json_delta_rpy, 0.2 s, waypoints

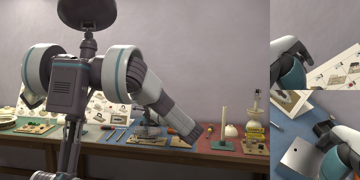R 778 -39 23, -1 -1 -100, 95 30 -1, 80, tips 21 7 153, 34 108 155, 9 105 155. L 845 301 342, 36 5 -93, -93 -10 -36, 39, tips 22 -17 145, 22 -99 147, 9 -54 92. Base. Camera -988 -625 677, 92 35 -20, 36 -93 0

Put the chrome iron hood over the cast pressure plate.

{"right": {"position": {"x": 0.2, "y": 0.1, "z": 25.5}, "rotation": {"roll": 0.2, "pitch": -0.3, "yaw": 0.0}, "grip": 0.54, "thumb": {"thumb_x": 1.0, "thumb_y": 25.0, "thumb_z": -2.0}, "index": {"index_x": -0.9, "index_y": -12.4, "index_z": -0.1}, "middle": {"middle_x": -0.1, "middle_y": -12.3, "middle_z": -1.7}}, "left": {"position": {"x": -0.1, "y": 0.0, "z": 0.4}, "thumb": {"thumb_x": 0.4, "thumb_y": -0.2, "thumb_z": 0.5}, "index": {"index_x": -0.4, "index_y": 0.6, "index_z": 0.3}, "middle": {"middle_x": 0.0, "middle_y": -0.2, "middle_z": -0.1}}, "base": {"forward": -0.1, "left": 0.0, "turn_left": 0.0}}
